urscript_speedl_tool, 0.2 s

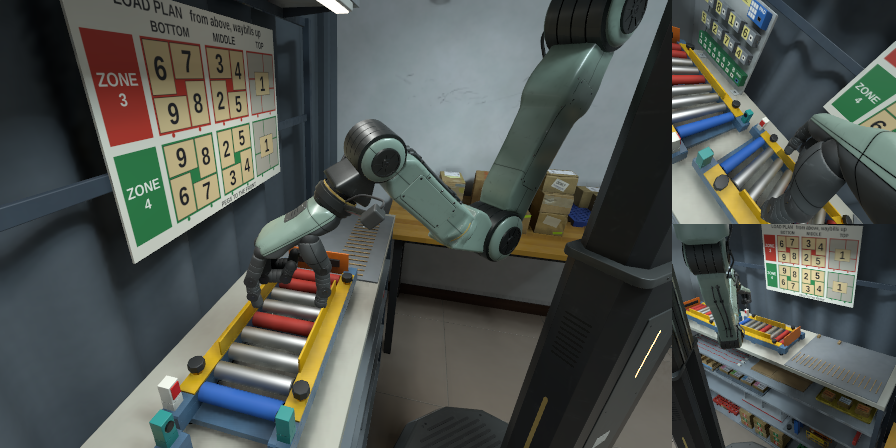R -70 323 425, -1 100 -1, -100 -1 -3, 53, tips 20 7 149, 19 106 150, 8 52 90, -13 48 79. Base. Camera 1385, 1 41 91, 100 -2 0

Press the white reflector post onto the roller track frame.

speedl(in_tool([-0.006, -0.020, -0.001, 0.01, 0.02, 0.06]), a=5)
rq_move(137)
set_thumb([0.000, 0.000, 0.000])
set_index([0.000, 0.000, 0.000])
set_middle([0.000, 0.000, 0.000])
set_ring([0.000, 0.000, 0.000])
set_base([0.000, 0.000, 0.00])
